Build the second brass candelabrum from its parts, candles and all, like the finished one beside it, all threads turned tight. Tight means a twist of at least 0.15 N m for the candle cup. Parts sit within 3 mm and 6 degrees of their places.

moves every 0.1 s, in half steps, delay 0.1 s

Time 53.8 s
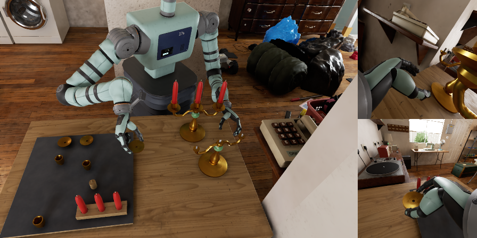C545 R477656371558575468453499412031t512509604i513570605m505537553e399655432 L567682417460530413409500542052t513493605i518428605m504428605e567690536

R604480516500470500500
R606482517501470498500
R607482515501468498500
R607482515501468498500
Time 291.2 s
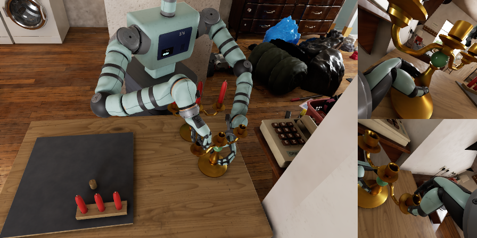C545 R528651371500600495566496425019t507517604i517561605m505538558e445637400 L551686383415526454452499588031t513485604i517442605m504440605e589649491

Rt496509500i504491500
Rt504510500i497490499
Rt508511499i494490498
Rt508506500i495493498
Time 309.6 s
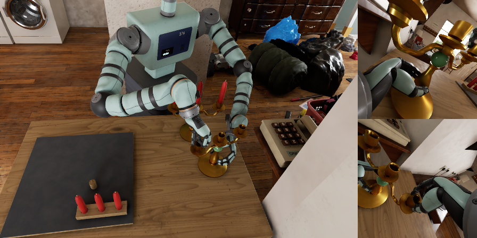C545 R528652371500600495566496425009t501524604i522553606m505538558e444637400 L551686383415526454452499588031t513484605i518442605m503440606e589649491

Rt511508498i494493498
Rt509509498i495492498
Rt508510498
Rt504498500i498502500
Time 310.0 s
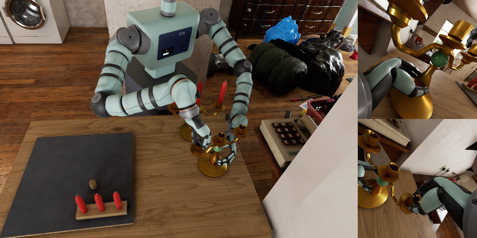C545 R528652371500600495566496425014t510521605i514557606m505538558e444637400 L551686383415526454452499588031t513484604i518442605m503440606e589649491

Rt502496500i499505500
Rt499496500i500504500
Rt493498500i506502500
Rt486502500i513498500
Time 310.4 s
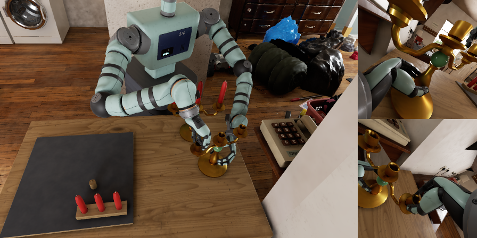C545 R528652371500600495566496425019t514518605i512561606m505538558e444637400 L551686383415526454452499588031t513484604i518442605m503440606e589649491

Rt484506500i516494500
Rt488508499i512492499
Rt496509499i503491499
Rt504511499i497490498
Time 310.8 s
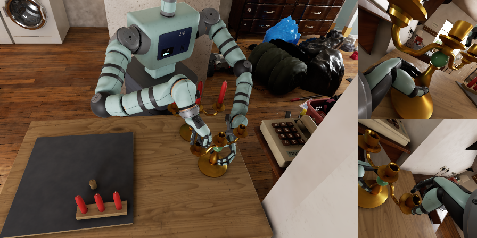C545 R528652371500600495566496425013t498521605i527556606m505538558e444637400 L551686383415526454452499588031t513484604i518442605m503440606e589649491

Rt507510499i493490498
Rt508507500i495494499
Rt508505500
Rt509505500i495495498
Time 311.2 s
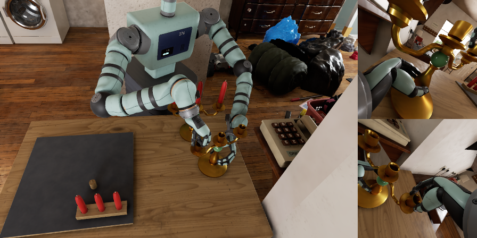C545 R528652371500600495566496425005t498527604i525551605m505538558e444637400 L551686383415526454452499588031t513484604i518442605m503440606e589649491

Rt510505499i494496498
Rt511505499i493496498
Rt511506498i493495498
Rt511507498i493494498 Lt498481495m501508497
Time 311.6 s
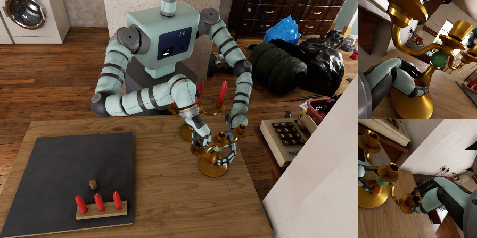C545 R528652371500600495566496425010t503524605i521554606m505538558e444637400 L551686383415526454452499588031t513484604i518442605m503440606e589649491

Rt510508498
hold
Rt504500500i498501500
Rt503497500i498504500
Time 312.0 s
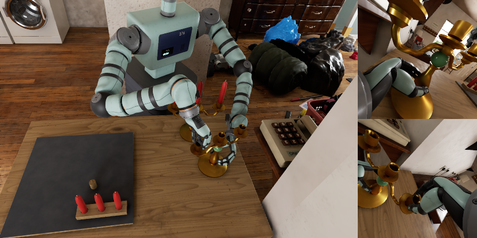C545 R528652371500600495566496425014t512521605i514557606m505538558e444637400 L551686383415526454452499588031t513484604i518442605m504440605e589649491

Rt501496499i498505499
Rt496497499i503503499
Rt489500500i510500500
Rt484505500i515495500
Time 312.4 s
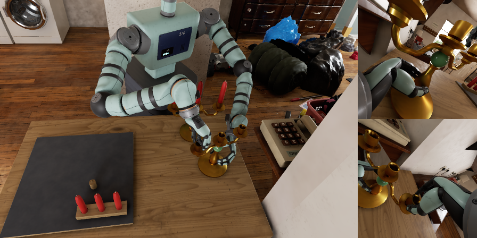C545 R528652371500600495566496425019t513518604i512561605m505538558e444637400 L551686383415526454452499588031t513484604i518442605m504440605e589649491

Rt485508500i514492500
Rt493509500i507491500
Rt501510499i499491499
Rt507511499i494490498
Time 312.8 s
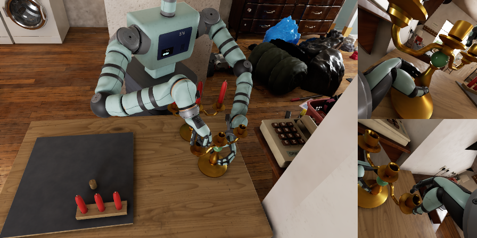C545 R528652371500600495566496425011t496523605i529555606m505538558e444637400 L551686383415526454452499588031t513484604i518442605m504440605e589649491

Rt509507500
Ri495494499
Rt509505500i495495499
Rt509505499i494495498
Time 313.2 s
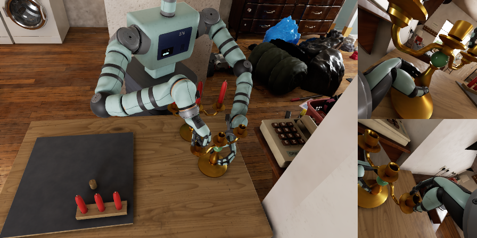C545 R528652371500600495566496425005t499526605i525551606m505538558e444637400 L551686383415526454452499588031t513484604i518442605m504440605e589649491

Rt510505498i493495497
Rt511506498i493495497
R499498502t511507498i493494498
Rt510508498i494493498
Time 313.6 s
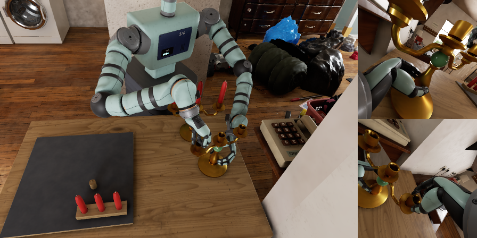C545 R528652371500600495566496425011t504522605i520555606m505538558e444637400 L551686383415526454452499588031t513484604i518442605m504440605e589649491

Rt509509498
Rt505500500i497500500
Rt503498500i499503500
Rt502496500i499504500 Lt497481496
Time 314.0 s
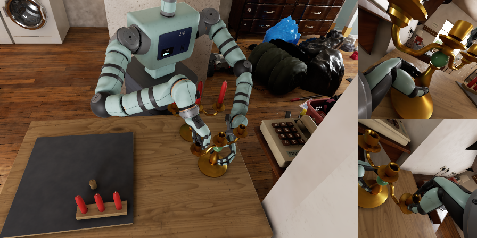C545 R528652371500600495566496425014t513521605i513557606m505538558e444637400 L551686383415526454452499588031t513484604i518442605m504440605e589649491

Rt498497499i501503499
Rt491499499i507501499
Rt485503500i513497500
Rt484507500i515493500
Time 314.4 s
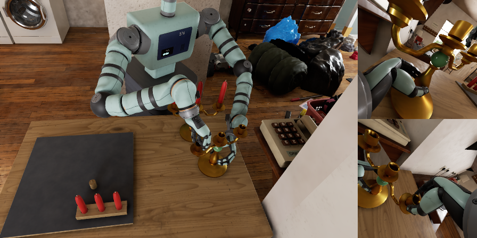C545 R528652371500600495566496425019t511517604i514561605m505538558e444637400 L551686383415526454452499588031t513485604i518442605m504440605e589649491

Rt489508500i510492500
Rt498510499i502491499
Rt505511499i496490498
Rt508510499i494490498
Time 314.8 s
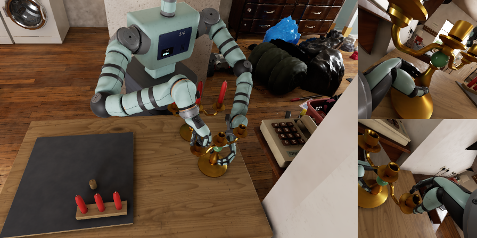C545 R528652371500600495566496425008t496525604i528553605m505538558e444637400 L551686383415526454452499588031t513485605i518442605m504440605e589649491

Rt508506500i495494499
Rt509505500
Rt509504500i494495498
Rt510504499i493495498
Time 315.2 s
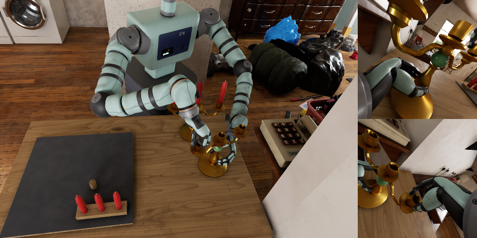C545 R528652371500600495566496425005t499527604i525551606m505538558e444637400 L551686383415526454452499588031t513485605i518442605m504440605e589649491

Rt511505498i493495497
Rt512506498i493495497
Rt512508498i494494498
Rt510509498i495493498
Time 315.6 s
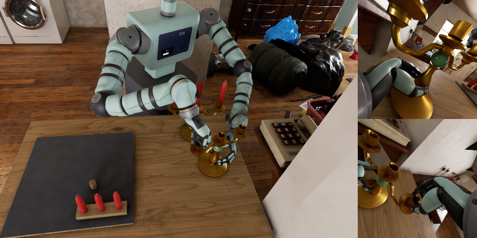C545 R528652371500600495566496425012t505522604i519555606m505538558e444637400 L551686383415526454452499588031t513485605i518442605m504440605e589649491

Rt508509498
Rt504499500i498501500
Rt503496500i499504500
Rt501496500i499504500
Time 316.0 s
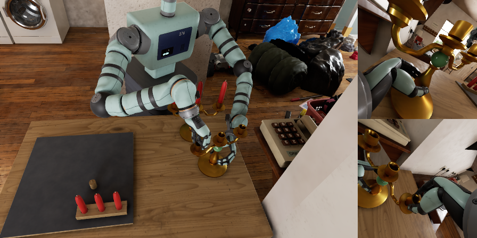C545 R528652371500600495566496425015t512521605i513558606m505538558e444637400 L551686383415526454452499588031t513485605i518442605m504440605e589649491

Rt494497500i504502500
Rt487501500i511499500
Rt483506500i515494500
Rt487509499i513492499
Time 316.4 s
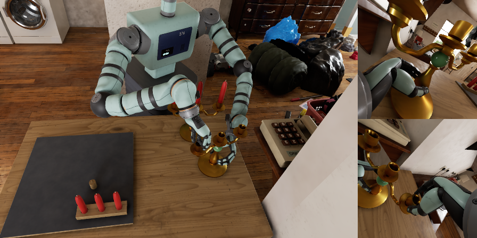C545 R528652371500600495566496425020t508517605i516561606m505538558e444637400 L551686383415526454452499588031t513485605i518442605m504440605e589649491

Rt495509499i506492499
Rt503510499i498491498
Rt507510499i494490498
Rt508507500i494493499
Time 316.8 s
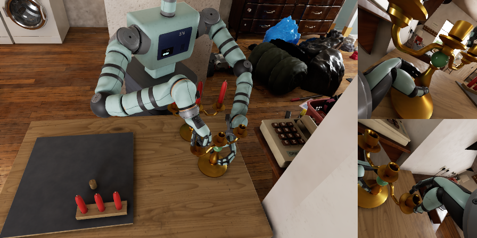C545 R528652371500600495566496425006t497526604i528552605m505538558e444637400 L551686383415526454452499588031t513485605i518442605m504440605e589649491

Rt508505500
Rt509504500i495495499
Rt510505499i495495498
Rt510505499i493495498
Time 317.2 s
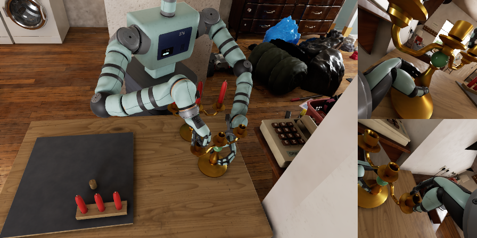C545 R528652371500600495566496425006t500526604i524552606m505538558e444637400 L551686383415526454452499588031t513485605i518442605m504441605e589649491

Rt511506498i493495497
Rt511507498i493494498
Rt511508498i494493498
hold
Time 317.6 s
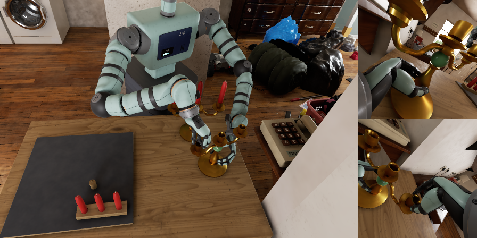C545 R528652371500600495566496425012t506522605i517556606m505538558e444637400 L551686383415526454452499588031t513485605i518442605m504441605e589649491

Rt505500500i497501500
Rt503497500i499503500
Rt502495499i499504499
Rt497496499i502503499
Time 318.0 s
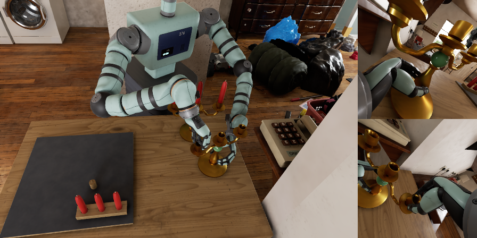C545 R528652371500600495566496425016t513520605i512559606m505538558e444637400 L551686383415526454452499588031t513485605i518442605m504441605e589649491

Rt490499500i509500500
Rt484504500i514496500
Rt485508500i515493500
Rt491509500i508492500
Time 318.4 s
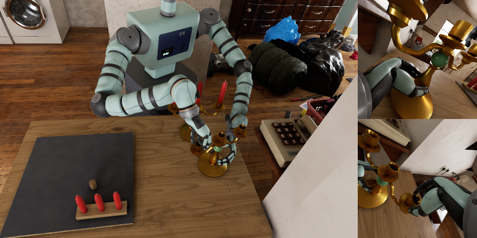C545 R528652371500600495566496425019t505517604i520560606m505538558e444637400 L551686383415526454452499588031t513485605i518442605m504441605e589649491

Rt500510500i501491499
Rt506511499i495490498
Rt508510499i494490498
Rt508505500i495494499
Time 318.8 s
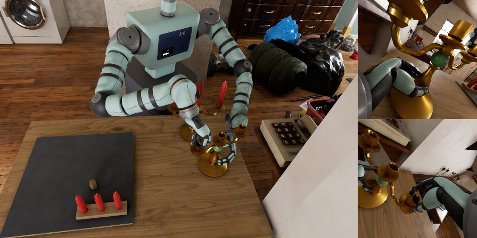C545 R528652371500600495566496425005t497527604i527550605m505538558e444637400 L551686383415526454452499588031t513485605i518442605m504441605e589649491

Rt509504500i495495498
Rt510504500i495496498
Rt511505499i494496498
Rt511505498i493495497
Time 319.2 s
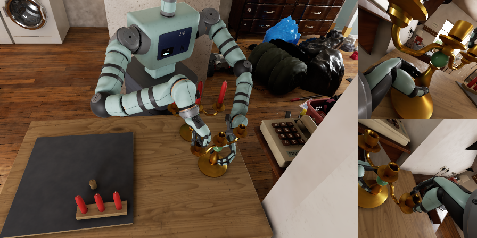C545 R528652371500600495566496425007t500525605i524552606m505538558e444637400 L551686383415526454452499588031t513485605i518442605m504441605e589649491

Rt511506498i492494498
Rt511507498i493493498
Rt510509498
hold
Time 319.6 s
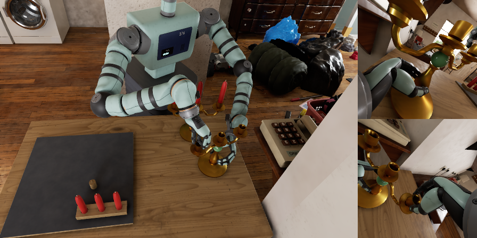C545 R528652371500600495566496425013t508521604i515557606m505538558e444637400 L551686383415526454452499588031t513485605i518442605m504441605e589649491

Rt503498500i498502500
Rt502495500i499505500
Rt500495500
Rt493498499i506502499
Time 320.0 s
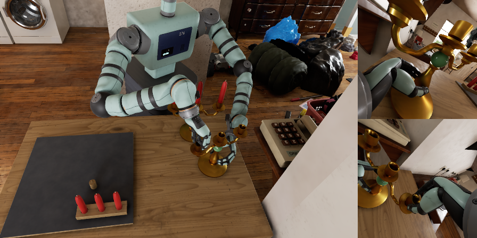C545 R528652371500600495566496425016t513519605i512559606m505538558e444637400 L551686383415526454452499588031t513485605i518442605m504441605e589649491

Rt486502500i512497500
Rt483507500i516493500
Rt488508500i512492500
Rt497510499i504492499
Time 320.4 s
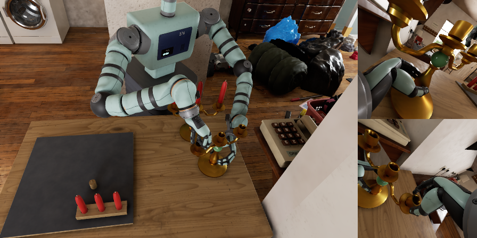C545 R528652371500600495566496425017t501519605i523559606m505538558e444637400 L551686383415526454452499588031t513485605i518442605m504441605e589649491

Rt505511499i497490498
Rt508510499i494490498
Rt508506500i495494499
Rt508505500
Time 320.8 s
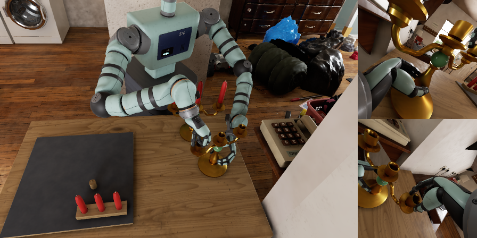C545 R528652371500600495566496425004t498527604i526550605m505538558e444637400 L551686383415526454452499588031t513485605i518442605m504441605e589649491

Rt509504500i494495498
Rt510504499i494495498
Rt511505498i493495497
Rt512506498i493495497
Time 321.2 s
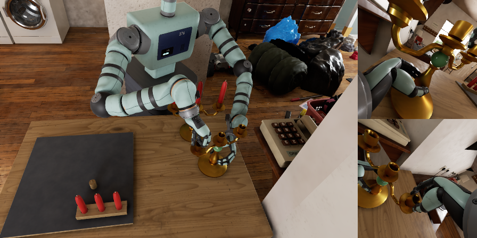C545 R528652371500600495566496425008t501525604i523553606m505538558e444637400 L551686383415526454452499588031t513485605i518442605m504441605e589649491

Rt512507498i493494498
Rt510508498i494493498
Rt509509498
Rt505499500i498501500
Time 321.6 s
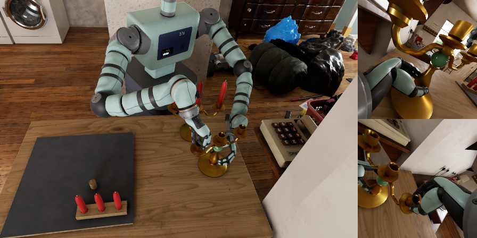C545 R528652371500600495566496425013t509521604i515557606m505538558e444637400 L551686383415526454452499588031t513485605i518442605m504441605e589649491

Rt504496500i499504500
Rt502496500i499505500
Rt497497500i503503500
Rt489501500i510500500
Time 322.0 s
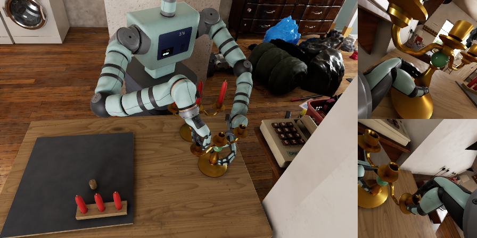C545 R528652371500600495566496425018t513518604i512560606m505538558e444637400 L551686383415526454452499588031t513485605i518442605m504441605e589649491

Rt484505500i515495500
Rt485508500i514493500 Lt496480495
Rt493509499i507492499
Rt501510500i499491499
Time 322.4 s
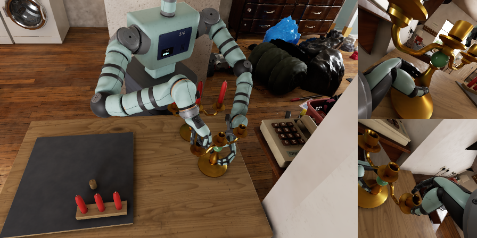C545 R528652371500600495566496425015t499520605i526558606m505538558e444637400 L551686383415526454452499588031t513485605i518442605m504441605e589649491

Rt507511499i494489498
Rt508507500
R501498503t508505499i495494498
Rt509505500i495495498
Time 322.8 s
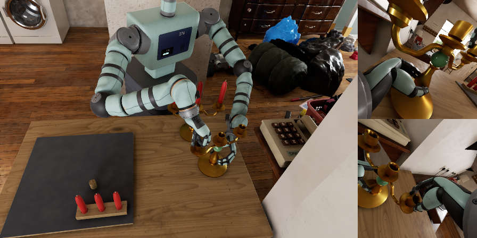C545 R528652371500600495566496425004t498527604i526551606m505538558e444637400 L551686383415526454452499588031t513485604i518442605m504440605e589649491

Rt509505499i494496498
Rt511505499i494496498
Rt512505499i493495498
Rt513506499i493495498
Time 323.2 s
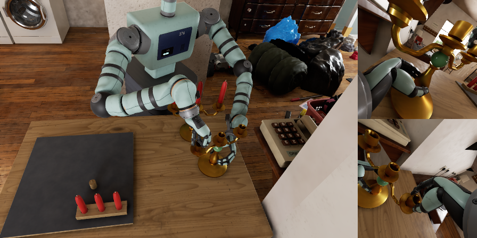C545 R528652371500600495567496425008t500525604i522553606m505538558e444637400 L551686383415526454452499588031t513485604i518442605m504440605e589649491

Rt513507498i493494498
Rt513508498
Rt510508498
Rt508505499i499497499
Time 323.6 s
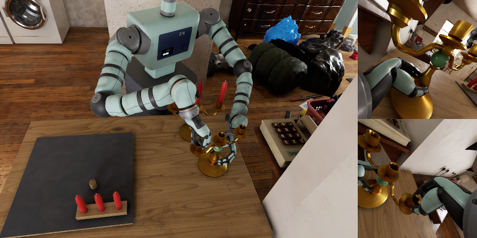C545 R528652371500600495567496426013t506521604i514555606m505538558e444637400 L551686383415526454452499588031t513485604i518442605m504440605e589649491

Rt507499500i498504500
Rt507497500i498506500
Rt505497500
Rt502498500
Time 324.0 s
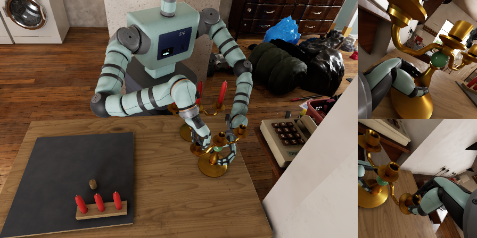C545 R528652371500600495567496425017t511518604i512559606m505538558e444637400 L551686383415526454452499588031t513485604i518442605m504440605e589649491

Rt499499500i500501500
Ri501501500
Rt500501500i501500500
Rt500500501m500499503
Rm500499504
Rt500499500
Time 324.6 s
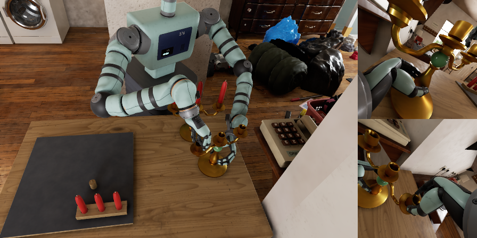C545 R528652371500600495566496425020t513517604i513562606m505537558e444637400 L551686383415526454452499588031t513485604i518442605m504440605e589649491

R499488502t500494500i500506500m500500502
R499474502
R501468503
R501472504
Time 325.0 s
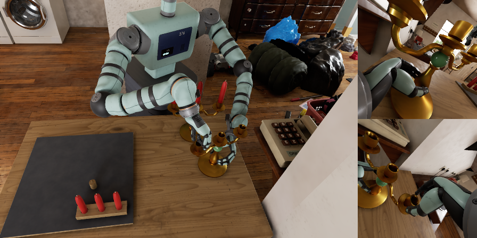C545 R528650371500600495566496425026t513513605i513566606m505537562e445636399 L551686383415526454452499588031t513485604i518442605m504440605e589649491

R499482502
R499490502
hold
Lt498481496
